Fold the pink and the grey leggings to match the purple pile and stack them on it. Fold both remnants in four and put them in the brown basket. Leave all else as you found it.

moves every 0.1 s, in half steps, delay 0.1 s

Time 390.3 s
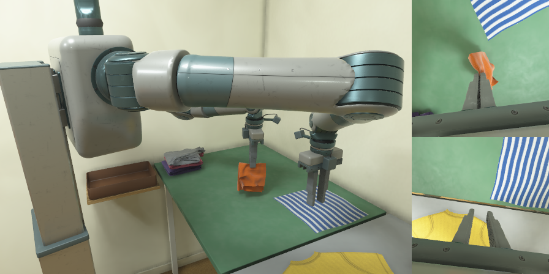C519 R586621443500600501591500542030e569517367 L545622512499600509509509401003e473566550

hold
hold
hold
hold
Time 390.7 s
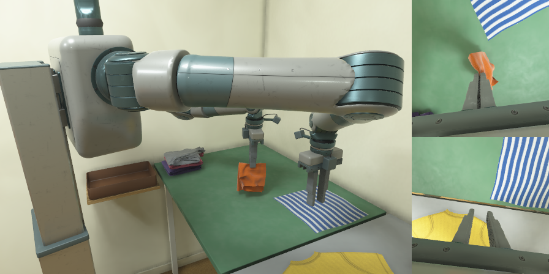C519 R586621443500600501591500542030e569517367 L545622512499600509509509401003e473566550

hold
R497494500 L496494499
R497482500e501490506 L496482499e502482497
R497464500e501472506 L497466500e502466497
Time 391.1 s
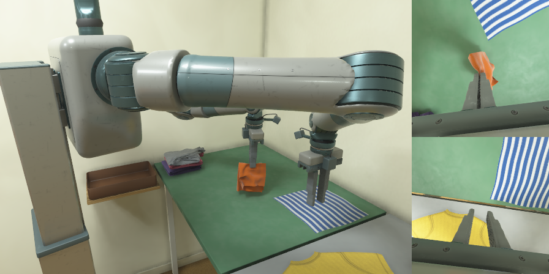C519 R586621443500600500591500542030e569517367 L545621512499600509509509401003e473566550

R497446500e501454506 L497446500e504448498
R496434499e502446504 L497434500e504440498
R496428499e502442504 L496428499e506436499
R497432500e501442506 L497432500e504438498
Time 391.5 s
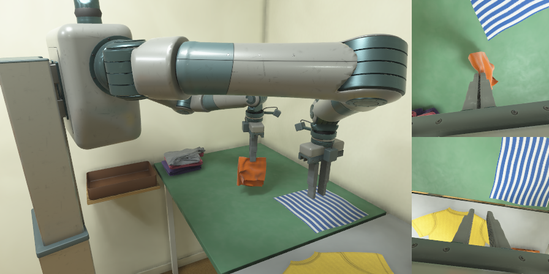C519 R586612443500600501591500542030e569509366 L545612512499600509509509401003e473557550

R497436500e503444507 L497438500e504440498
R497442500e501448508 L497444500e502444497
R497444500e503448507 L497444500e502444497
R497444500e503448507 L496444499e502444497
